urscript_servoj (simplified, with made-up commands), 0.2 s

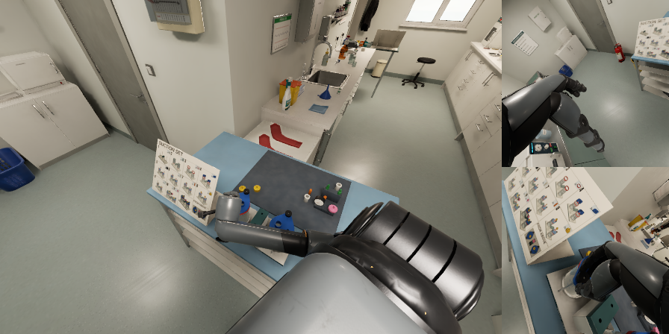R joints -1 31 -36 109 -13 -81 78, 484 -229 166, 0 -1 -100, 82 -57 0, 24, tips 17 26 123, 25 67 125, 6 67 125, -14 43 56. L joints -24 71 65 127 90 -97 16, 370 481 601, 0 0 -100, -100 0 0, 96, tips 17 13 122, 29 -106 123, 6 -107 125, -18 -107 121. Torso joints 928. Base. Head -38 45. Camera 113 -50 825, 56 -44 -71, -62 -79 0
right: servoj([-0.0146, 0.5330, -0.6329, 1.9110, -0.2215, -1.4171, 1.3595])
right: rq_move(191)
right: set_thumb([0.017, 0.026, 0.123])
right: set_index([0.025, 0.067, 0.125])
right: set_middle([0.006, 0.067, 0.125])
right: set_ring([-0.014, 0.043, 0.056])
left: servoj([-0.4216, 1.2375, 1.1396, 2.2192, 1.5693, -1.6941, 0.2751])
left: rq_move(0)
left: set_thumb([0.017, 0.013, 0.122])
left: set_index([0.029, -0.106, 0.123])
left: set_middle([0.006, -0.107, 0.125])
left: set_ring([-0.018, -0.107, 0.121])
set_torso([0.928])
set_base([0.000, 0.000, 0.0000])
set_head([-0.6647, 0.7851])

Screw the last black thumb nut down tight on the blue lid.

right: servoj([-0.0445, 0.7581, -0.6435, 1.9983, -0.0050, -1.0888, 1.0551])
right: rq_move(166)
right: set_thumb([0.016, 0.022, 0.123])
right: set_index([0.026, 0.073, 0.125])
right: set_middle([0.006, 0.071, 0.125])
right: set_ring([-0.014, 0.042, 0.061])
left: servoj([-0.4217, 1.2381, 1.1378, 2.2170, 1.5679, -1.6926, 0.2735])
set_base([0.000, 0.000, 0.0004])
set_head([-0.6634, 0.7852])
